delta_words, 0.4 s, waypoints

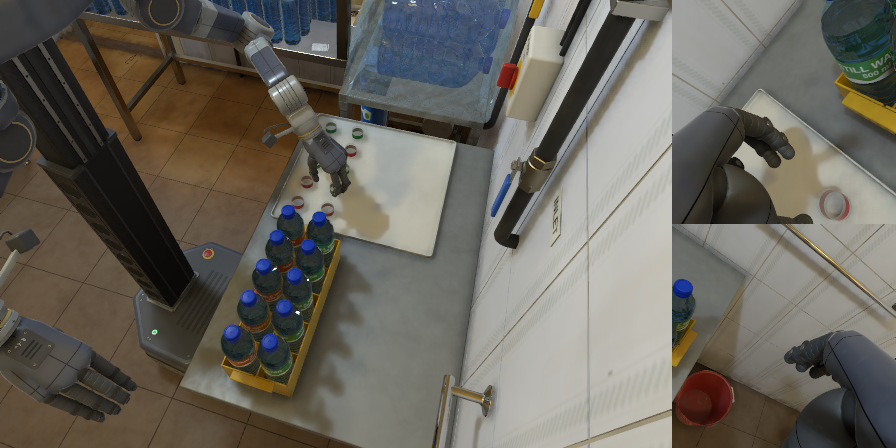R -346 637 181, 0 100 0, 92 0 -40, 96, tips 15 -12 123, 21 106 124, 4 106 125, -13 107 122, -28 104 102. L -29 863 705, -1 100 0, -80 0 60, 50, tips 15 -14 125, 24 -79 126, 6 -80 125, -10 -40 66, -22 -39 59. Base. Camera 995, -1 83 56, 100 1 0

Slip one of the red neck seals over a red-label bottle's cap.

R right 0 tipaway 0 L down 88 away 4 ccw 1 close 1t500500500i500500500m500501500r500500500l501500500 B500500500
